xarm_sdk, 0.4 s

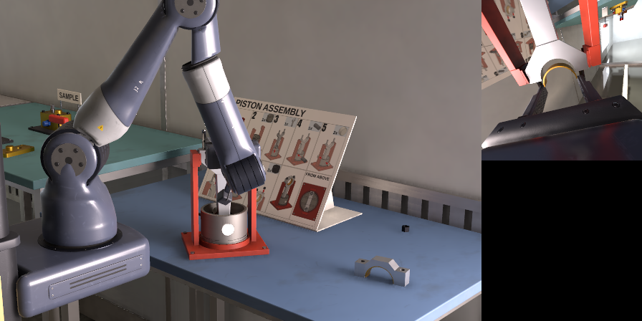R 410 -52 250, 57 82 5, -82 57 -1, 62. Base. Camera -734 -1214 624, 69 68 -25, 70 -72 0
arm.set_servo_cartesian([410.4, -51.9, 250.2, -11.9, 87.1, 43.2])
arm.set_gripper_position(482)
base.move(0.0, 0.0, 0.0)

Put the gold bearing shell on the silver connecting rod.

arm.set_servo_cartesian([412.6, -48.8, 240.9, -11.3, 87.1, 43.8])
arm.set_gripper_position(405)
base.move(0.1, -0.1, 0.0)
